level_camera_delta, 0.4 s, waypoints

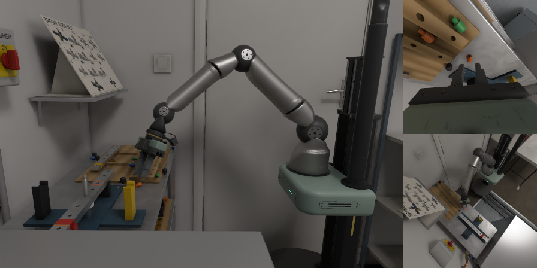R -203 354 924, -32 88 -34, 73 0 -69, 25. Base. Camera 403, 0 23 97, 100 -1 0

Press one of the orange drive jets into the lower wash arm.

R501519499500502500500 B500500500
